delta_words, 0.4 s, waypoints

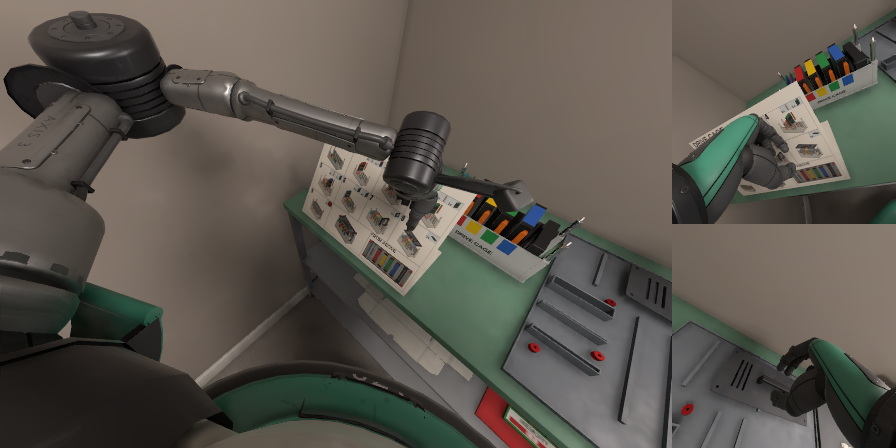R 768 385 161, 12 99 9, 79 -15 59, 30, tips 15 24 124, 24 69 125, 6 70 125, -10 40 66, -22 39 60. L 149 327 283, 0 100 0, -52 0 -85, 9, tips 15 -30 124, 15 -63 125, 7 -44 75, -10 -41 66, -22 -39 59. Base. Head 17 49. Camera 567, -1 77 64, 100 1 0

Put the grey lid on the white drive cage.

R right 45 down 82 near 31 tipnear 1 cw 4 open 1t500500500i500500500m500500500r500500499l500500500 L right 0 tipaway 0 open 1t500500501i500500500m500500500r500500499l500500499 B500500500 E500499
